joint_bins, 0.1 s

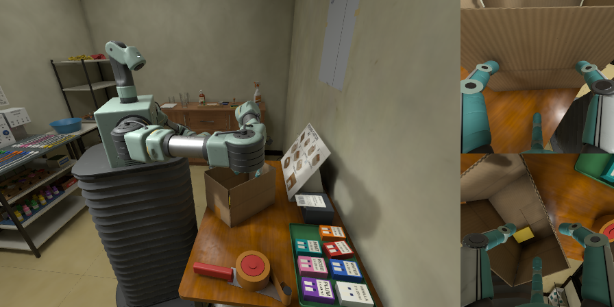R joints 93 41 -87 115 -125 115 -18, 445 -174 220, 1 -1 -100, -58 -82 0, 80, tips 0 -48 147, 42 24 147, -41 24 147. L joints 33 43 -62 129 -142 50 -74, 383 4 101, 26 -81 -53, -74 -52 43, 135, tips 0 75 147, 66 -38 146, -65 -38 147. Torso joints 349. Base. Camera 182 -881 662, 23 87 -44, 96 -27 -3

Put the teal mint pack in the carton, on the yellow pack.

130 135 122 118 128 121 100 142 128 128 128 128 128 128 128 128 128 128 128 128 128 128 128 128 243 128 128 128 128 128 128 128 128 128 128 128 128 128
